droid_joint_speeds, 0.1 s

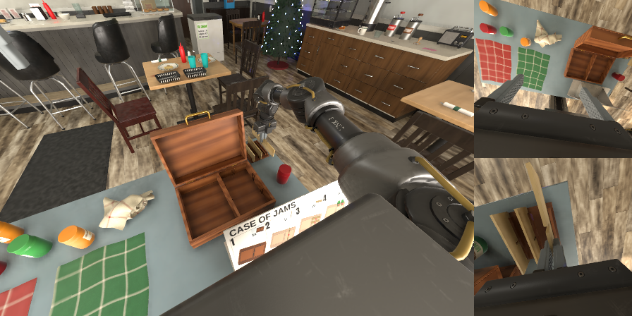R joints 88 27 -125 38 -64 26 -72, 651 -447 78, 0 0 -100, 1 -100 0, 4. L joints 157 3 -144 74 -84 74 129, 488 200 596, 0 0 -100, 0 -100 0, 110. Torso joints 778. Base. Head -26 49. Camera 121 -34 671, 59 -29 -75, -43 -90 0

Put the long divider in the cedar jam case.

[0.33, 0.27, 0.19, 0.58, -0.26, -0.25, 0.12, 1.00, 0.01, 0.00, 0.01, 0.01, 0.00, 0.00, 0.00, 0.00, 0.000, 0.000, 0.000, 0.00, 0.00, 0.00]
